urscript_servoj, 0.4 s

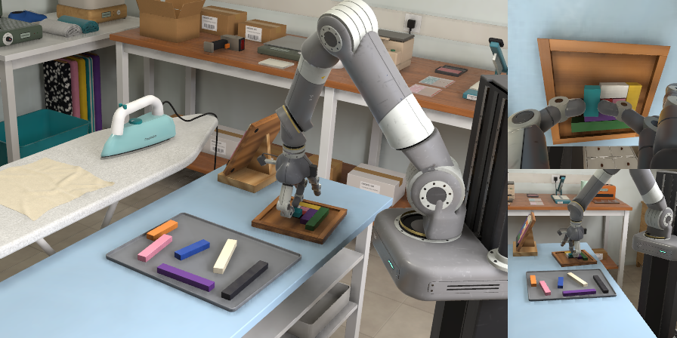R joints 16 31 -44 125 17 37 35, 290 -384 825, -7 -11 -99, -53 -84 14, 17, tips 0 -22 157, 30 116 164, 0 18 160, -30 110 168. Torso joints 686. Base. Camera 654 1381 1698, -13 -91 -39, -99 12 5
servoj([0.2875, 0.5351, -0.7647, 2.1731, 0.2913, 0.6460, 0.6069])
rq_move(227)
set_thumb([0.000, -0.022, 0.157])
set_index([0.030, 0.116, 0.164])
set_middle([0.000, 0.018, 0.160])
set_ring([-0.030, 0.110, 0.168])
set_torso([0.686])
set_base([0.000, 0.000, 0.0000])

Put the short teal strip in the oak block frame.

servoj([0.3163, 0.5553, -0.7362, 2.1786, 0.3267, 0.6123, 0.5911])
rq_move(234)
set_thumb([0.000, -0.020, 0.157])
set_middle([0.000, 0.016, 0.158])
